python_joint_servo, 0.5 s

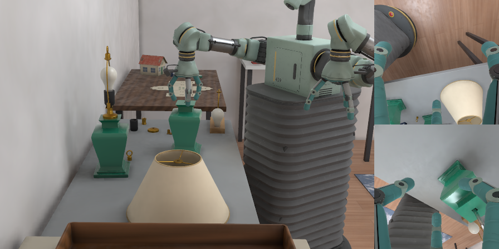R joints 100 17 -85 81 -127 128 -48, 531 -61 982, -2 -4 -100, -36 -93 5, 78, tips 0 -47 146, 40 23 146, -41 24 146. L joints 122 85 -87 123 -140 162 47, 289 438 1037, 0 0 -100, 22 97 0, 142, tips 0 82 147, 71 -41 147, -71 -41 147. Torso joints 278. Base. Camera 1379 1426 1421, -47 -83 -30, -87 50 1
right.servo_j([1.753, 0.288, -1.480, 1.422, -2.215, 2.227, -0.840])
right.gripper.move(0.078)
right.move_thumb(0.000, -0.047, 0.146)
right.move_index(0.040, 0.023, 0.146)
right.move_middle(-0.041, 0.024, 0.146)
left.servo_j([2.135, 1.492, -1.515, 2.138, -2.442, 2.832, 0.822])
left.gripper.move(0.142)
left.move_thumb(0.000, 0.082, 0.147)
left.move_index(0.071, -0.041, 0.147)
left.move_middle(-0.071, -0.041, 0.147)
torso.move(0.278)
base.move(0.000, 0.000, 0.000)

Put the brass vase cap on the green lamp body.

right.servo_j([1.868, 0.585, -1.515, 1.576, -2.152, 2.288, -0.960])
right.gripper.move(0.052)
right.move_thumb(0.000, -0.039, 0.145)
right.move_index(0.032, 0.019, 0.145)
right.move_middle(-0.032, 0.019, 0.145)
left.servo_j([2.136, 1.492, -1.517, 2.136, -2.444, 2.833, 0.818])
